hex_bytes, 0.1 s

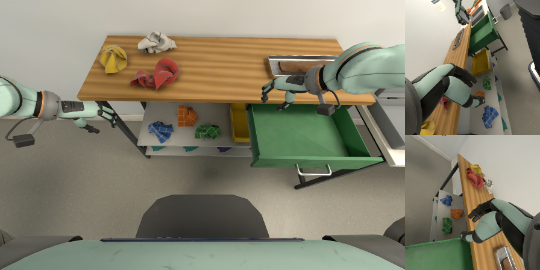R 212 373 306, -4 100 3, -75 -4 65, 34, tips 13 16 104, 18 63 105, 3 63 105. L -282 395 235, 4 100 2, -88 4 -48, 34, tips 13 -16 105, 18 -63 106, 3 -63 106. Base. Head 0 55. Camera 1356, 1 88 47, 100 -1 0

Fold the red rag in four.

80080080080080080093880080080080080080080080080080080080080080080093280080080080080080080080080081784B804800800
